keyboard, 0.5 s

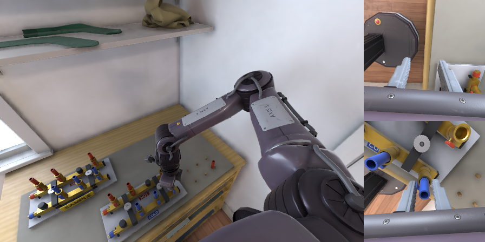R -42 633 298, 0 100 0, 27 0 96, 26. L -305 579 10, 0 100 0, -54 0 84, 46. Base. Camera 763, 0 67 74, 100 0 0

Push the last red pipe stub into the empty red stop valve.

R> d3 r37 w2
